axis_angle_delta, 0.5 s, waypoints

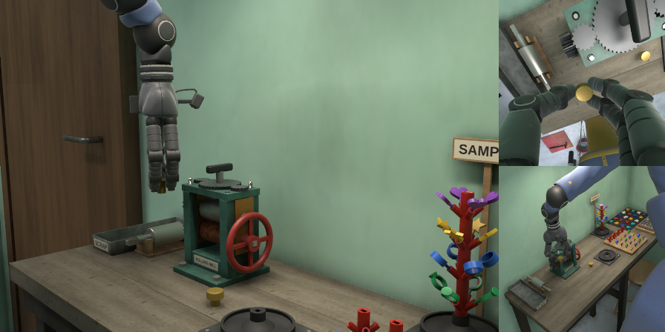R 615 74 997, -1 -4 -100, -27 -96 4, 15, tips 0 -19 176, 15 18 178, -15 18 178. Camera 226 -844 1172, 53 83 -15, 84 -54 -1

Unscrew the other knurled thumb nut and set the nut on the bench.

position: -4.2 1.6 -9.0; rotation: 0.01 0.03 1.00 12.1; gripper: 0.0; thumb: 0.0 1.4 -0.5; index: 0.0 -1.0 -0.3; middle: 0.0 -1.0 -0.4
